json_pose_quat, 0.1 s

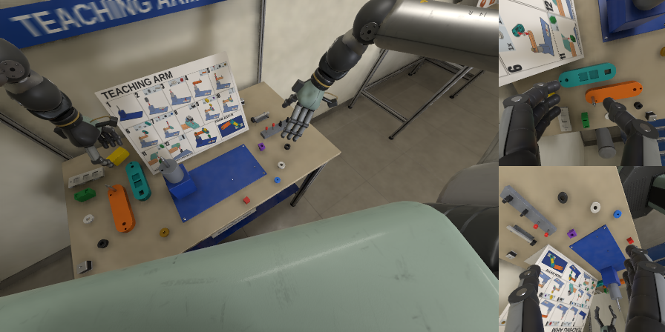R 525 -243 1048, 9 40 -91, -98 22 0, 126, tips 0 -75 145, 23 74 147, 0 74 147, -23 74 147. L 544 362 1007, 1 -1 -100, -100 -6 -1, 66, tips 0 42 145, 23 -41 147, 0 -41 147, -23 -41 147. Base. Camera 121 -15 1487, 49 -11 -86, -22 -98 0
{"right": {"position": [0.525, -0.243, 1.048], "rotation": [0.162, -0.612, 0.763, 0.132], "gripper": 0.126, "thumb": [0.000, -0.075, 0.145], "index": [0.023, 0.074, 0.147], "middle": [0.000, 0.074, 0.147], "ring": [-0.023, 0.074, 0.147]}, "left": {"position": [0.544, 0.362, 1.007], "rotation": [0.002, -0.726, 0.687, -0.005], "gripper": 0.066, "thumb": [0.000, 0.042, 0.145], "index": [0.023, -0.041, 0.147], "middle": [0.000, -0.041, 0.147], "ring": [-0.023, -0.041, 0.147]}, "base": [0.000, 0.000, 0.000]}

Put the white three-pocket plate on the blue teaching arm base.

{"left": {"position": [0.545, 0.419, 0.996], "rotation": [0.003, -0.738, 0.674, 0.001]}}
